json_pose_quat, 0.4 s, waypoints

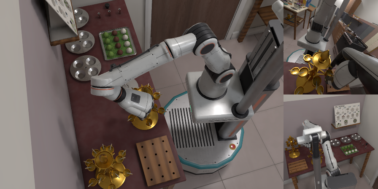R 463 190 235, -4 -9 -100, -97 23 2, 14, tips 21 41 177, 22 90 178, 9 64 89, -15 60 80, -31 59 72. Base. Camera 497 717 1358, -3 -47 -88, -100 7 0
{"arm": {"position": [0.463, 0.190, 0.235], "rotation": [0.044, 0.621, -0.783, 0.020], "gripper": 0.014, "thumb": [0.021, 0.041, 0.177], "index": [0.022, 0.090, 0.178], "middle": [0.009, 0.064, 0.089], "ring": [-0.015, 0.060, 0.080], "little": [-0.031, 0.059, 0.072]}, "base": [0.000, 0.000, 0.000]}

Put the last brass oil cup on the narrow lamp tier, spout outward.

{"arm": {"position": [0.464, 0.190, 0.230], "rotation": [0.043, 0.621, -0.783, 0.020], "gripper": 0.000, "thumb": [0.022, 0.051, 0.174], "index": [0.023, 0.081, 0.175], "ring": [-0.014, 0.060, 0.080], "little": [-0.030, 0.059, 0.073]}}
